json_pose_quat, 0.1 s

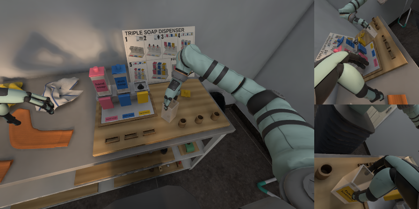R 458 -170 952, 0 0 -100, -58 82 0, 31, tips 12 8 105, 13 67 105, 5 37 56. L 419 263 1060, 0 0 -100, -34 94 0, 67, tips 12 1 104, 20 -79 105, 6 -79 106. Base. Head -14 43. Camera 138 -19 1365, 62 -18 -77, -24 -97 3
{"right": {"position": [0.458, -0.170, 0.952], "rotation": [0.001, -0.303, 0.953, 0.001], "gripper": 0.031, "thumb": [0.012, 0.008, 0.105], "index": [0.013, 0.067, 0.105], "middle": [0.005, 0.037, 0.056]}, "left": {"position": [0.419, 0.263, 1.060], "rotation": [0.002, -0.174, 0.985, -0.002], "gripper": 0.067, "thumb": [0.012, 0.001, 0.104], "index": [0.020, -0.079, 0.105], "middle": [0.006, -0.079, 0.106]}, "base": [0.000, 0.000, 0.000], "head": [-0.244, 0.749]}

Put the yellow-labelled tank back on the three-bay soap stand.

{"right": {"position": [0.458, -0.169, 0.957], "gripper": 0.016, "thumb": [0.014, 0.030, 0.102], "index": [0.015, 0.045, 0.101], "middle": [0.005, 0.037, 0.054]}, "left": {"thumb": [0.013, 0.001, 0.104], "index": [0.020, -0.078, 0.105], "middle": [0.006, -0.080, 0.106]}, "head": [-0.244, 0.751]}
